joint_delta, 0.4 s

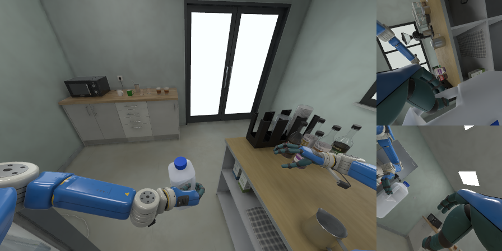R joints 18 84 -38 63 7 84 69, 500 -463 1180, 35 72 -60, 27 54 80, 72, tips 15 3 124, 21 91 125, 4 90 125. L joints 69 51 -94 132 -9 -36 16, 451 -60 1112, 81 -30 -50, 34 94 0, 14, tips 15 -32 124, 21 -61 125, 5 -61 125. Torso joints 790. Base. Head -6 32. Camera 143 -10 1603, 85 -8 -52, -10 -100 0

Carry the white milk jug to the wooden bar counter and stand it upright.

R498501501500501502499501t500500500i500500500m500499500 L503499498503502494497486t500465483i499525489m500512494 B525503357
